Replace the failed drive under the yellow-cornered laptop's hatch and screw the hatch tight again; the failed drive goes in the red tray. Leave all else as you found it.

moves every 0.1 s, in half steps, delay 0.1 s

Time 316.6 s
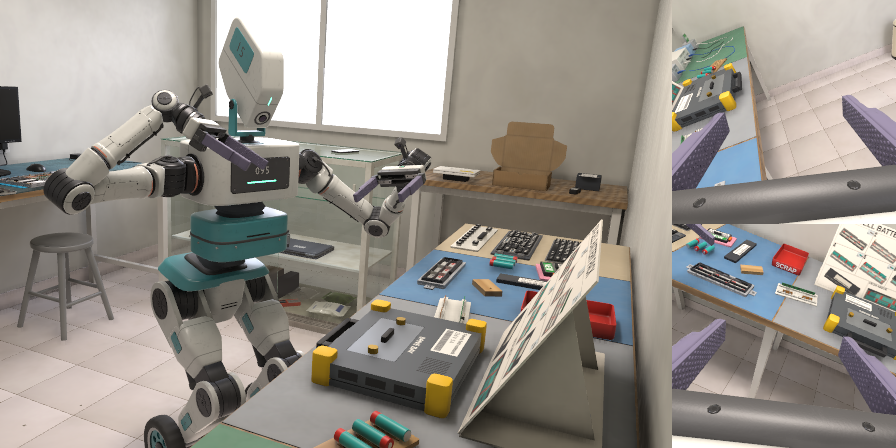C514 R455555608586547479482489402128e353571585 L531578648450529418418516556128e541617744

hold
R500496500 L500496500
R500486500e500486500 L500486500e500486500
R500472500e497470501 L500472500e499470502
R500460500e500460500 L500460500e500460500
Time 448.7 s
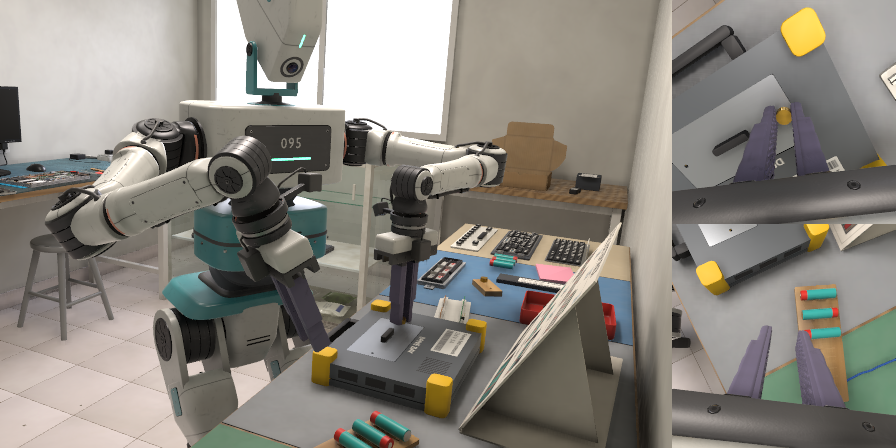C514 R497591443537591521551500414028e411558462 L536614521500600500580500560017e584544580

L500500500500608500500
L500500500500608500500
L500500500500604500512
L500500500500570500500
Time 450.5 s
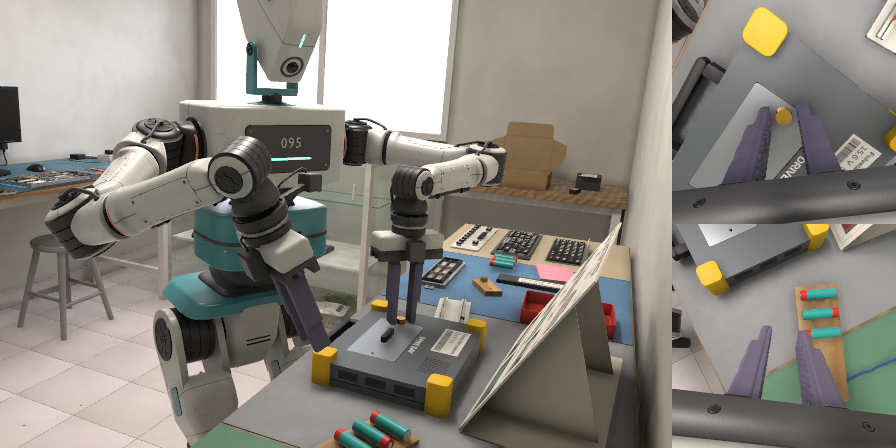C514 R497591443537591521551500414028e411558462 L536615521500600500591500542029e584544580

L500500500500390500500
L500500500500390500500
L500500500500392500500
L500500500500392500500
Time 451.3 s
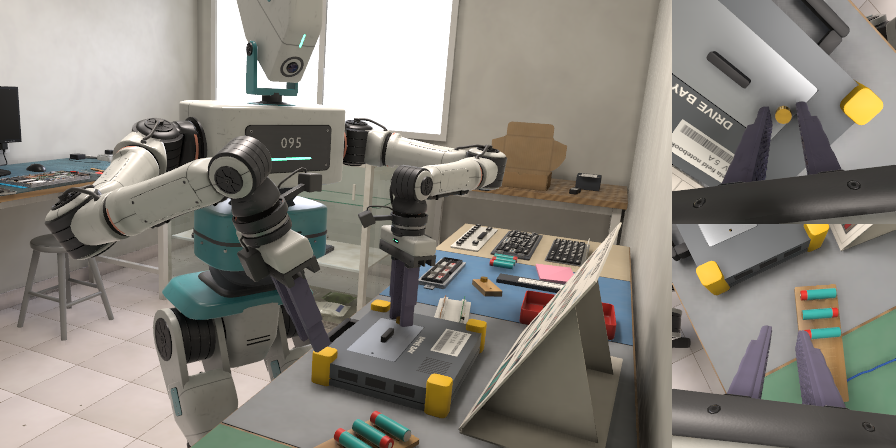C514 R497591443537591521551500414028e411558462 L536614521500600500450500587029e583546580

L500500500500390500500
L500500500500390500500
L500500500498392499500
L500500500498392499500
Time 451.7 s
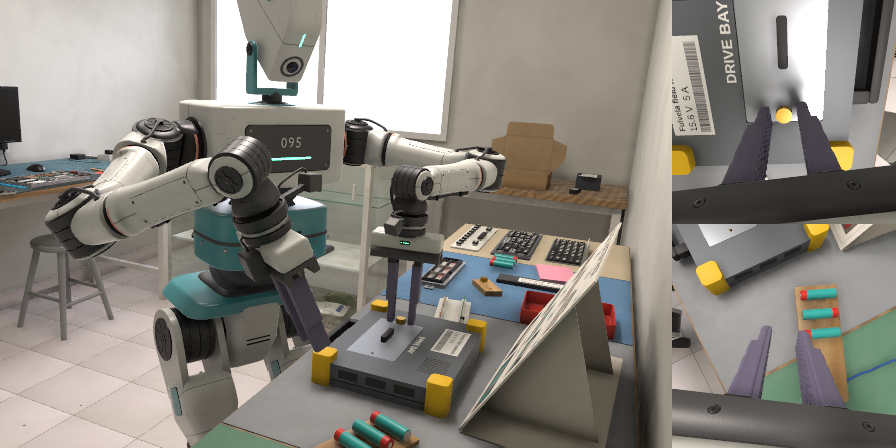C514 R497591443537591521551500414028e411558462 L536614521500600500402500521029e583548580

L500500500500390500500e500502500
L500500500500390500500
L500500500500392500500
L499502502500392500500
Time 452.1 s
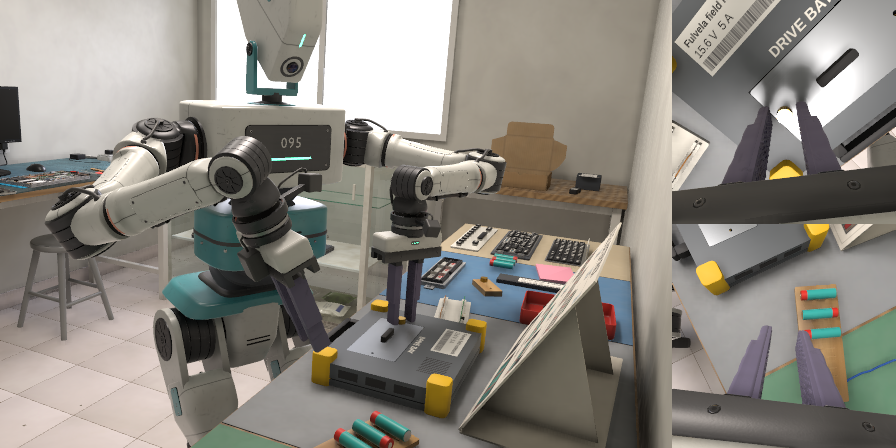C514 R497591443537591521551500414028e411558462 L536614521500600500418500442029e583549580

L500500500500390500500
L498500499500390500500
L500500500500392500500
L500500500500392500500e500502500
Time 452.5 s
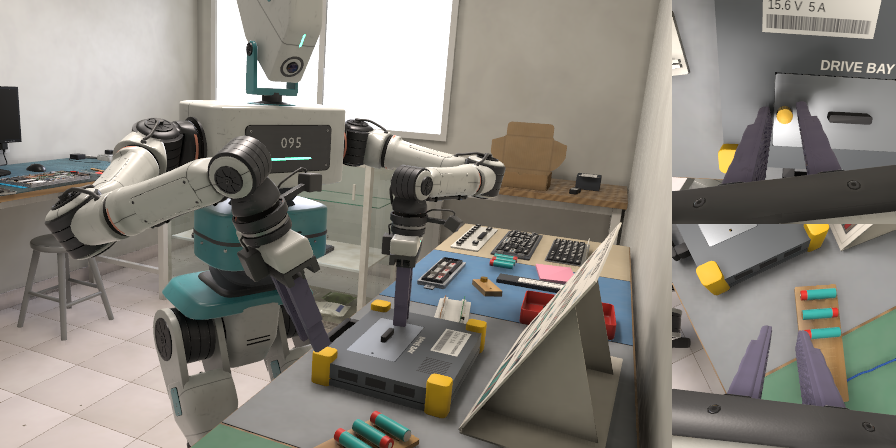C514 R497591443537591521551500414028e411558462 L536615521500600500487500401029e583551580

L500500500500398500484
L500500500500430500500
L500500500500466500500
L500500500500488500500
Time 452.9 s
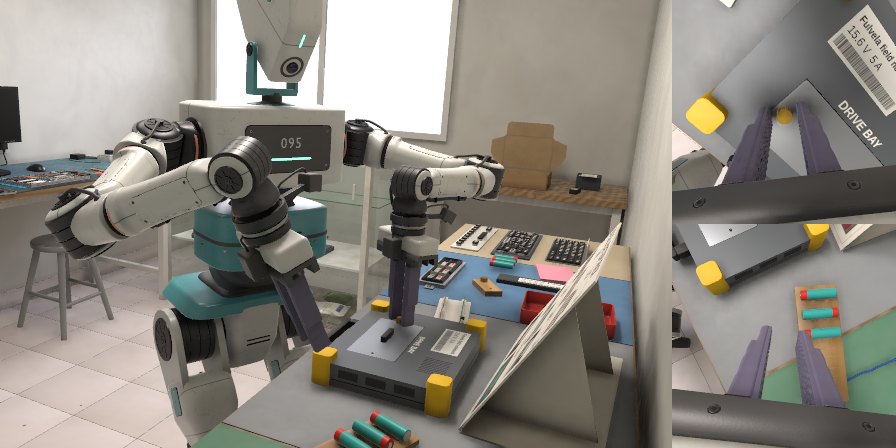C514 R497591443537591521551500414028e411558462 L536614521500600500554500416029e583552580

hold
hold
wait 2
L500500500500546500500
L500500500500592500500
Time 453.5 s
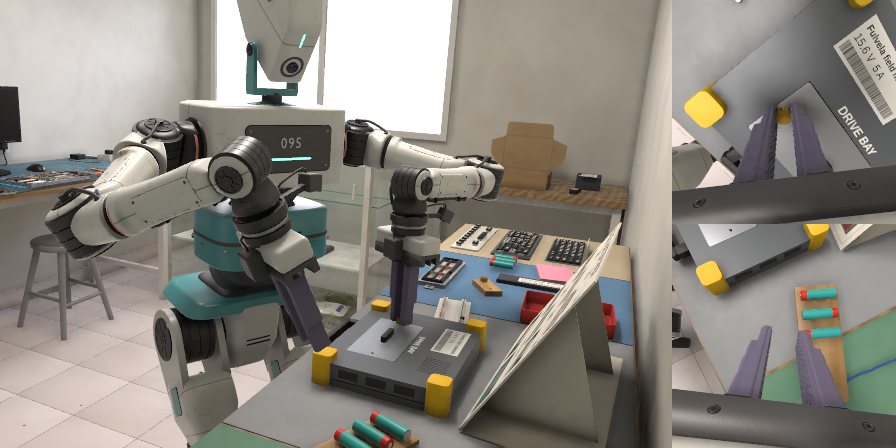C514 R497591443537591521551500414028e411558462 L536614521500600500559500419017e583552580

L499500502502608501500
L499500502500610500500
L499500502500610500500
L499500502500610500500
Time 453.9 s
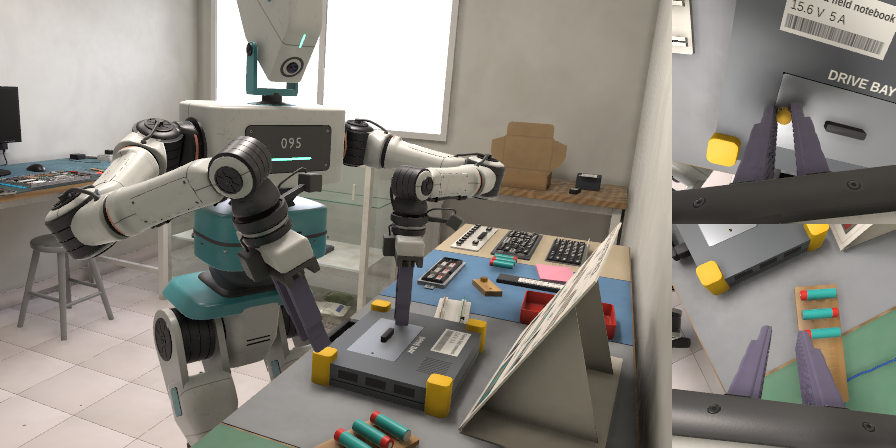C514 R497591443537591521551500414028e411558462 L536614521500600500487500401017e583551580

L499500502500610500500e501486498
L499500502501608498500
L499500502501608498500
L499500502502610501500
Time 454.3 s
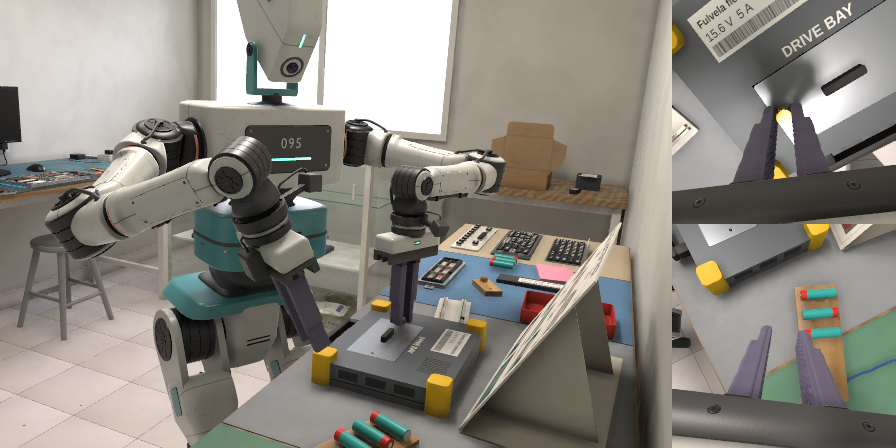C514 R497591443537591521551500414028e411558462 L536615521500600499418500442017e583549580

L499500502502610501500
L499500502500610500500
L501500503500610500500
L501500503500608500500
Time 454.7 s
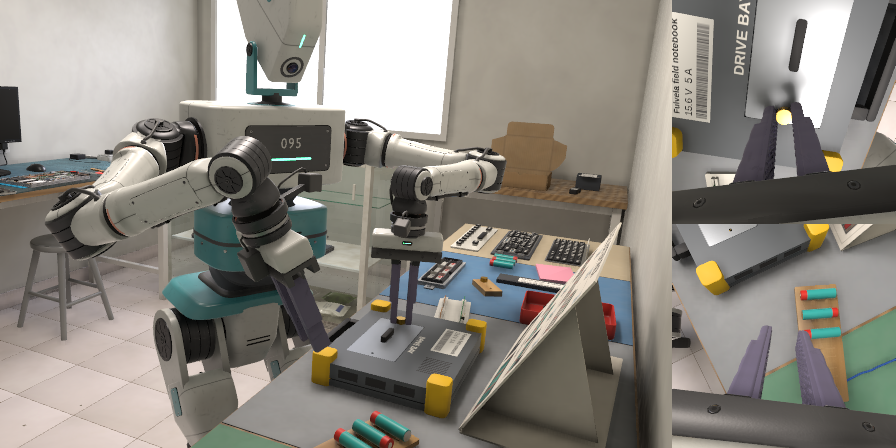C514 R497591443537591521551500414028e411558462 L536615521500600499402500522017e583548580

L501500503501608498500e499490497
L501500503501610498500
L501500503501610498500
L502500501502608501500
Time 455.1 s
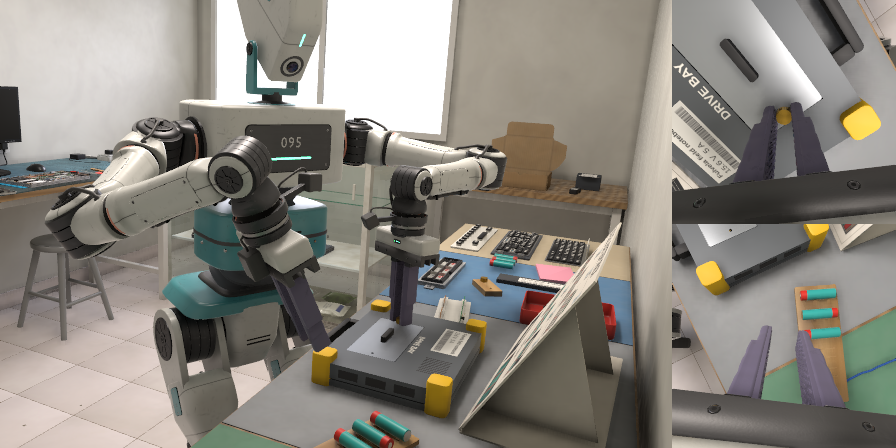C514 R497591443537591521551500414028e411558462 L536615521500600499451501587017e584546580

L502500501502608501500
L502500501501610498500
R500500500 L502500501501610498500
L502500501500610500500e499488497
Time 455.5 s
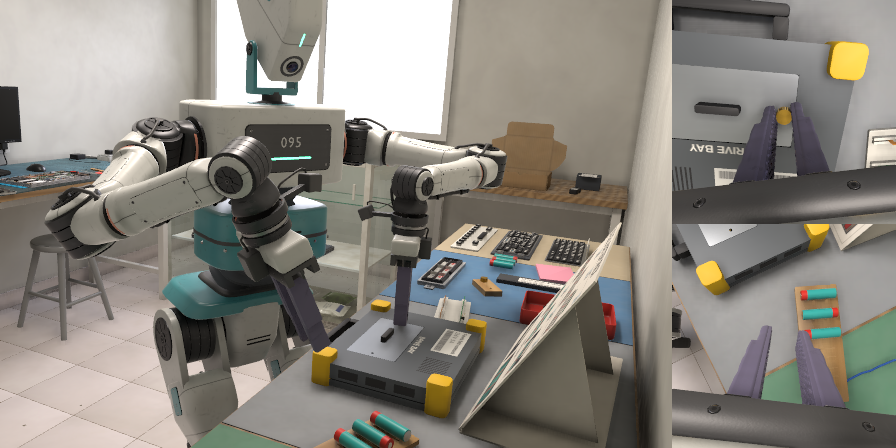C514 R497591443537591521551500414028e411558462 L536615521500600500531500595017e584545580

L502500501500608500500
L500500500500608500500
L500500500500610500500
L500500500500610500500
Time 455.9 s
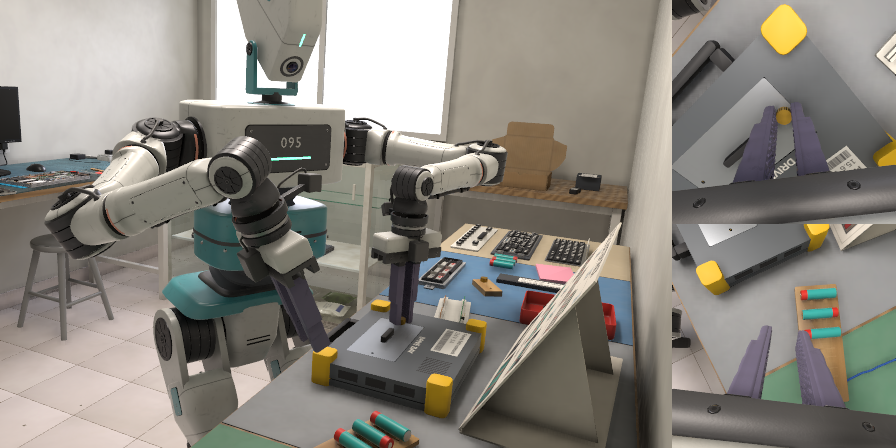C514 R497591443537591521551500414028e411558462 L536615521500600500591500542017e584544580

L500500500500610500500
L500500500500602500511
L500500500500570500500
L500500500500534500500
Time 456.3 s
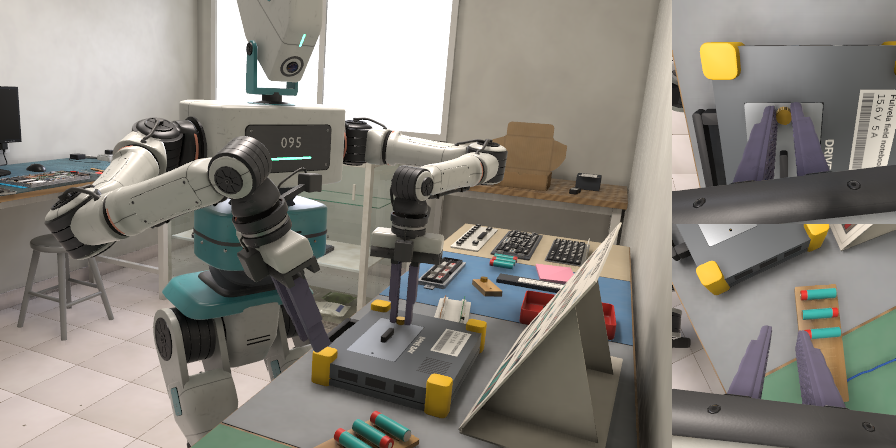C514 R497591443537591521551500414028e411558462 L536615521500600500593500463017e584543579

L500500500500512500500
hold
hold
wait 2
L500500500500454500500
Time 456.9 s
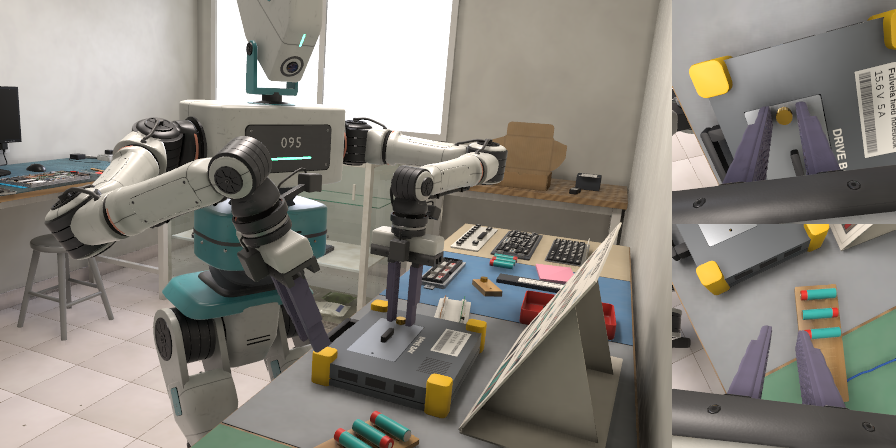C514 R497591443537591521551500414028e411558462 L536615521500600500586500449028e584543579

L500500500500408500500e500498500
L500500500500392500500
L500500500500390500500
L500500500500390500500
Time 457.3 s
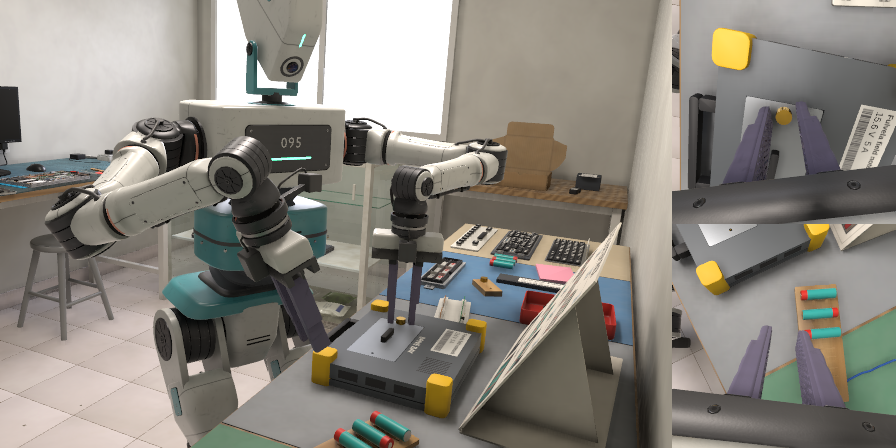C514 R497591443537591521551500414028e411558462 L536615521500600500600500501028e584543580

L500500500500390500500
L500500500500390500500
L500500500500392500500
L500500500500392500500e500500500
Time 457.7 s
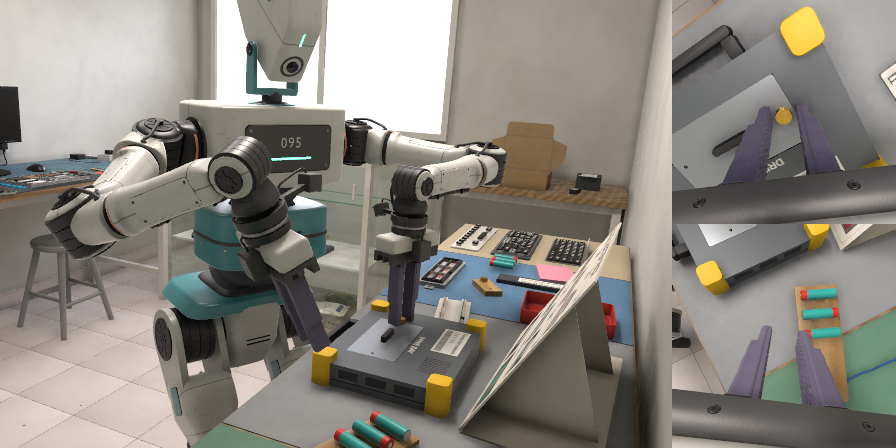C514 R497591443537591521551500414028e411558462 L536615521500600500566500575028e584545580

L500500500500390500500
L500500500500390500500
L499500502500392500500
L500500500500392500500
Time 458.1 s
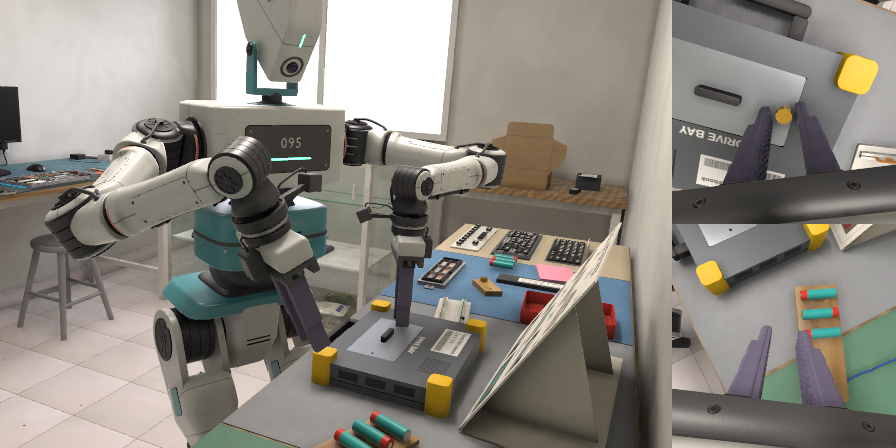C514 R497591443537591521551500414028e411558462 L536615521500600500489500599028e584545580

L500500500500390500500
L500500500500390500500
L500500500500392500500e500500500
L500500500500392500500
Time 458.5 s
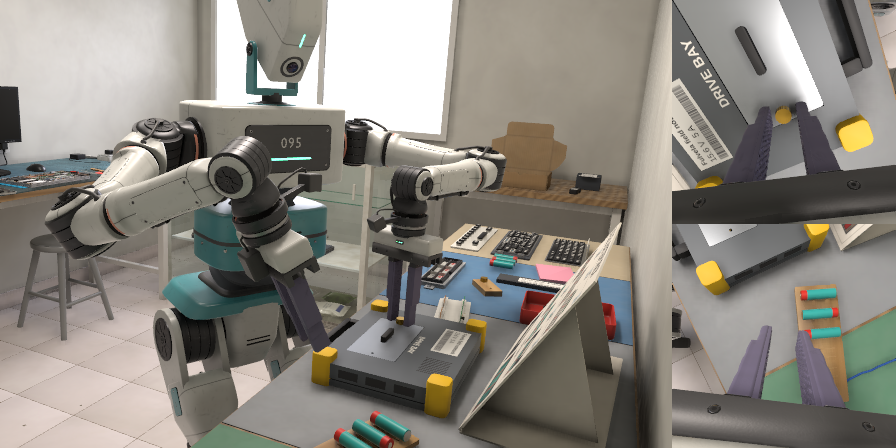C514 R497591443537591521551500414028e411558462 L536615521500600500420500559028e583547580

L500500500500390500500
L500500500500390500500
L500500500500390500500
L500500500501392498500
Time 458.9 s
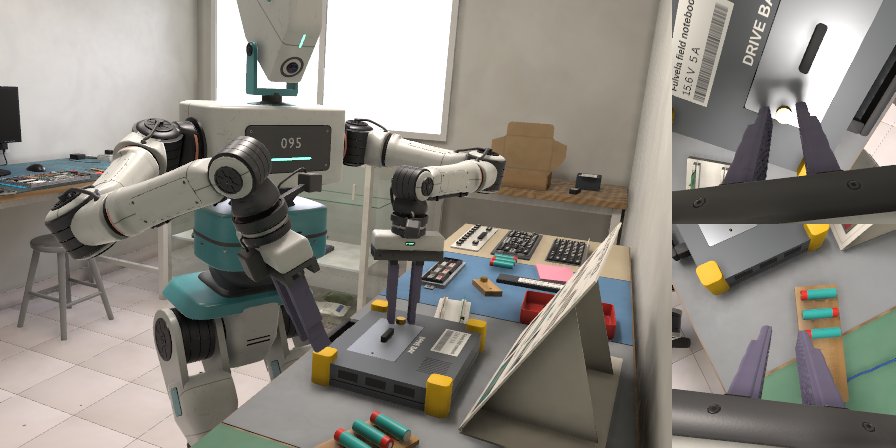C514 R497591443537591521551500414028e411558462 L536615521500600500402500481028e583548580

L500500500501392498500
L500500500500390500500
L500500500500390500500e501504503
L500500500500392500500
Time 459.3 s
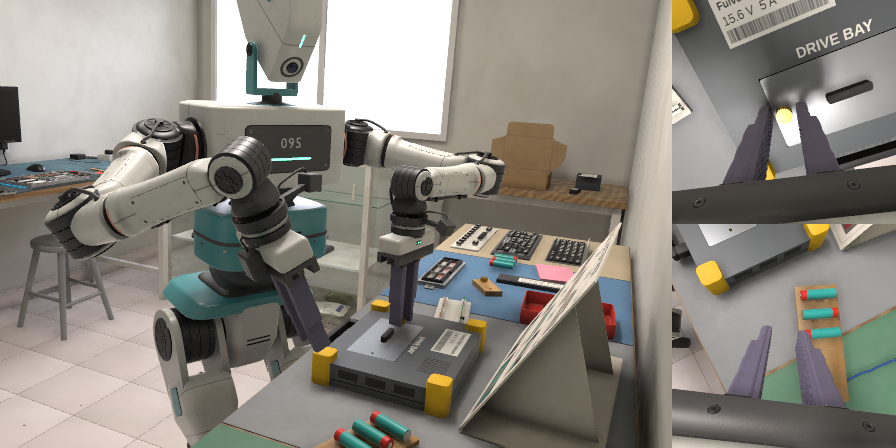C514 R497591443537591521551500414028e411558462 L536615521500600500448500415028e583550580

L500500500500392500500
L500502500500390500500
L500500500501396498485
L500500500500430500500
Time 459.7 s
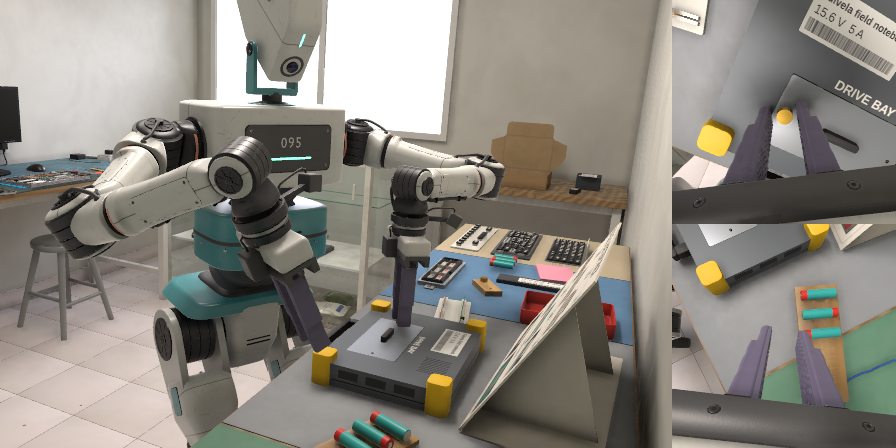C514 R497591443537591521551500414028e411558462 L536615521500600500528500404028e583552580

L500500500500468500500
L500500500500488500500
hold
hold
